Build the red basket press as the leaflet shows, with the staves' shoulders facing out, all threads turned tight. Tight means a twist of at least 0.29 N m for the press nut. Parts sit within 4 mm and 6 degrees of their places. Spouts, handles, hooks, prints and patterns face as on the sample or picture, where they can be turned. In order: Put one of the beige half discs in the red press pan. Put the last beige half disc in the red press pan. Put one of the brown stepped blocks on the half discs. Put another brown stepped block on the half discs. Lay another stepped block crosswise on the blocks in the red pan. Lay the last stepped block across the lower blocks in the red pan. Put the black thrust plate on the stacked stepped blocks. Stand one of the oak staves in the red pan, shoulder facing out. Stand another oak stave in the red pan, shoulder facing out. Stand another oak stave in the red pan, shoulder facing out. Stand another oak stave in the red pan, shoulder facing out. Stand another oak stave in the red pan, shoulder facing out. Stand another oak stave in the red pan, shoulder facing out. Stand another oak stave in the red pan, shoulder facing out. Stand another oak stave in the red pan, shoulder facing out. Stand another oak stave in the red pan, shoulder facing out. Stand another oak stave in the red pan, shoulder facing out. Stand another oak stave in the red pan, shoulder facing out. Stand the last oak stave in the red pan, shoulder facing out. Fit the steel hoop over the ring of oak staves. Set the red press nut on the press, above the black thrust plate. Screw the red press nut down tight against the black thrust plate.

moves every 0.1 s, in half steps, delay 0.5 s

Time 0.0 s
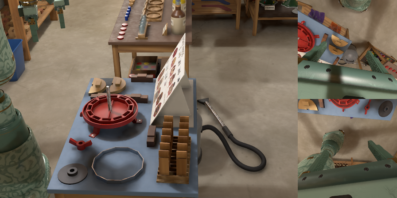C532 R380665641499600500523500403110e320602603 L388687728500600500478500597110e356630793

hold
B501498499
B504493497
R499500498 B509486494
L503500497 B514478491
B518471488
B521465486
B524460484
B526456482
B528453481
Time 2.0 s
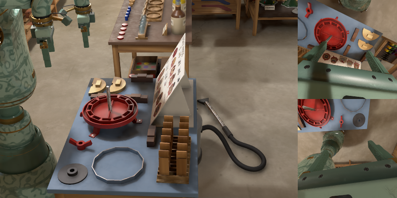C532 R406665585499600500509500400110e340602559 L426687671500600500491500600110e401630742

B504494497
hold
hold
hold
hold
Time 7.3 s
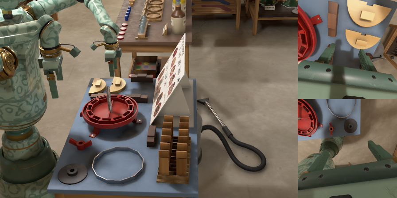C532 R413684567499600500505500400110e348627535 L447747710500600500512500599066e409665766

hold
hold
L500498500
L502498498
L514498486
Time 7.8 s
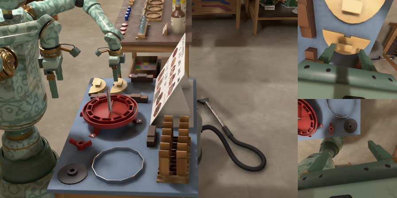C532 R413684567499600500505500400110e348627535 L449760723500600499512500599066e405672771

L524498474
R500500498 L528498473
L521500480
L510500488
hold
hold
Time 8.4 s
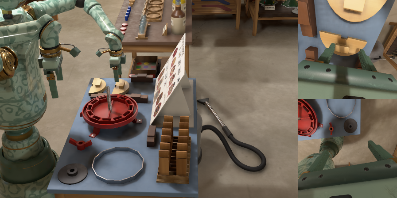C532 R413684567499600500505500400110e348627535 L451760721500600500512500599066e406672770

hold
L498516502
L498530502
L498540500
L500538500
L500532500
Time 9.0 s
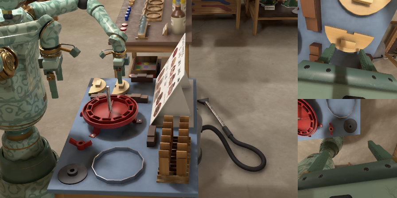C532 R413684567499600500505500400110e348627535 L455760717500600500512500599066e410673765

L500522500
L500510500
L498504500500500500460
L498502500500500500460
L498502498500500500460
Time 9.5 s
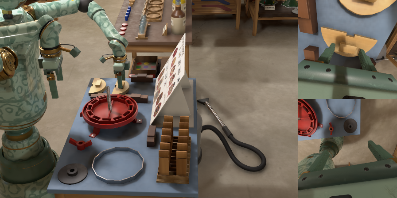C532 R413684567499600500505500400110e348627535 L454767717500600500512500599066e411677764

L500502500500500500490
L500498500500500500490
L500478500500500500490
L500450498
L501414494
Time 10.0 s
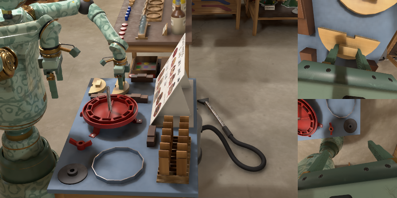C532 R413684567499600500505500400110e348627535 L455770717500600500512500599046e412679763

L501398482500498500500
L510412450
L519442414
L524464385500498502500
L528472372
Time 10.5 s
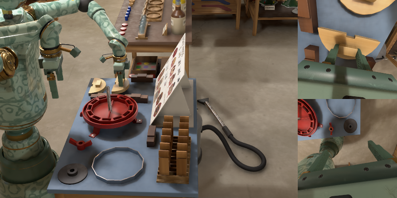C532 R413684567499600500505500400110e348627535 L455764717500600500512500599046e411676764

L527476366500498500500
L527476366500498498500
L527476366500496498500
L525478368
L518484372
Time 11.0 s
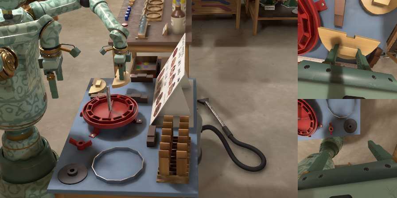C532 R413684567499600500505500400110e348627535 L458747698500600500511500599046e416667755

L506494384
L480514412
L457532446
L454536477
L465528494498498500500
